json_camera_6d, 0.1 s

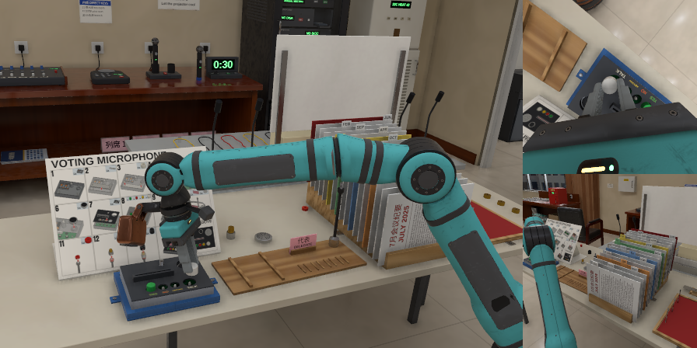R -165 209 1207, 19 94 30, -27 34 -90, 26. Base. Camera 737, 7 -93 -37
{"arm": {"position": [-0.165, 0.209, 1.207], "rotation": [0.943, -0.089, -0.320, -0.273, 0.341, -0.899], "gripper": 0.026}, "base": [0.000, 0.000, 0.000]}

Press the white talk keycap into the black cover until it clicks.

{"arm": {"position": [-0.172, 0.225, 1.207], "rotation": [0.943, -0.087, -0.321, -0.275, 0.338, -0.900], "gripper": 0.016}, "base": [0.000, 0.000, 0.000]}
